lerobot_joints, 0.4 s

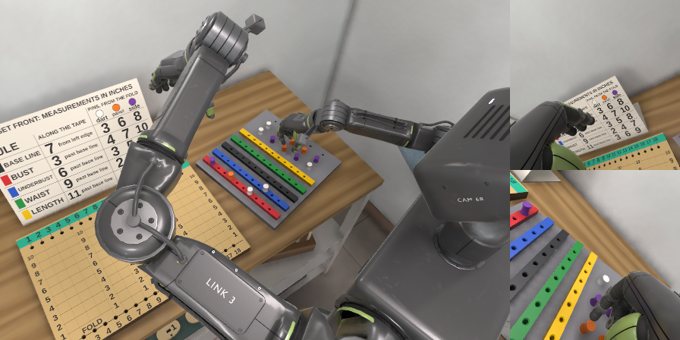R joints 18 51 -29 107 32 -64 36, 488 -309 75, 0 0 -100, 100 -2 0, 14, tips 15 26 124, 15 67 125, 7 43 74, -10 40 66, -22 39 59. L joints 106 14 -79 81 -111 93 -115, 555 3 430, 0 0 -100, -100 0 0, 96, tips 15 12 123, 21 -106 124, 4 -106 125, -13 -107 122, -28 -104 102. Torso joints 469. Base. Camera 98 374 988, 35 -48 -81, -74 -67 7
{"right_j1.pos": 18.4, "right_j2.pos": 51.0, "right_j3.pos": -29.2, "right_j4.pos": 107.1, "right_j5.pos": 31.9, "right_j6.pos": -64.5, "right_j7.pos": 36.3, "right_grip.pos": 14, "right_thumb_x.pos": 15.0, "right_thumb_y.pos": 26.3, "right_thumb_z.pos": 124.3, "right_index_x.pos": 15.2, "right_index_y.pos": 67.0, "right_index_z.pos": 125.4, "right_middle_x.pos": 6.6, "right_middle_y.pos": 43.2, "right_middle_z.pos": 73.7, "right_ring_x.pos": -10.1, "right_ring_y.pos": 40.2, "right_ring_z.pos": 65.9, "right_little_x.pos": -21.5, "right_little_y.pos": 39.3, "right_little_z.pos": 59.3, "left_j1.pos": 106.1, "left_j2.pos": 14.0, "left_j3.pos": -78.7, "left_j4.pos": 81.5, "left_j5.pos": -111.0, "left_j6.pos": 92.6, "left_j7.pos": -115.0, "left_grip.pos": 100, "left_thumb_x.pos": 15.0, "left_thumb_y.pos": 12.0, "left_thumb_z.pos": 123.1, "left_index_x.pos": 21.1, "left_index_y.pos": -105.6, "left_index_z.pos": 124.2, "left_middle_x.pos": 3.9, "left_middle_y.pos": -106.2, "left_middle_z.pos": 125.3, "left_ring_x.pos": -12.6, "left_ring_y.pos": -106.9, "left_ring_z.pos": 121.5, "left_little_x.pos": -28.2, "left_little_y.pos": -104.4, "left_little_z.pos": 102.2, "t1.pos": 468.5, "forward.pos": 0.0, "left.pos": 0.0, "turn_left.pos": 0.0}

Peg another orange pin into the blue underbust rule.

{"right_j1.pos": 19.0, "right_j2.pos": 56.1, "right_j3.pos": -26.7, "right_j4.pos": 95.5, "right_j5.pos": 42.7, "right_j6.pos": -54.8, "right_j7.pos": 25.0, "right_grip.pos": 14, "right_thumb_x.pos": 14.8, "right_thumb_y.pos": 26.1, "right_thumb_z.pos": 124.3, "right_index_x.pos": 15.1, "right_index_y.pos": 67.0, "right_index_z.pos": 125.3, "right_middle_x.pos": 6.6, "right_middle_y.pos": 44.1, "right_middle_z.pos": 73.0, "right_ring_x.pos": -10.2, "right_ring_y.pos": 40.0, "right_ring_z.pos": 65.8, "right_little_x.pos": -21.1, "right_little_y.pos": 39.0, "right_little_z.pos": 59.0, "left_j1.pos": 106.1, "left_j2.pos": 14.0, "left_j3.pos": -78.7, "left_j4.pos": 81.5, "left_j5.pos": -111.0, "left_j6.pos": 92.6, "left_j7.pos": -115.0, "left_grip.pos": 100, "left_thumb_x.pos": 15.0, "left_thumb_y.pos": 12.0, "left_thumb_z.pos": 123.1, "left_index_x.pos": 21.1, "left_index_y.pos": -105.6, "left_index_z.pos": 124.2, "left_middle_x.pos": 3.9, "left_middle_y.pos": -106.2, "left_middle_z.pos": 125.3, "left_ring_x.pos": -12.6, "left_ring_y.pos": -106.9, "left_ring_z.pos": 121.5, "left_little_x.pos": -28.2, "left_little_y.pos": -104.4, "left_little_z.pos": 102.2, "t1.pos": 468.5, "forward.pos": 0.0, "left.pos": 0.0, "turn_left.pos": 0.0}
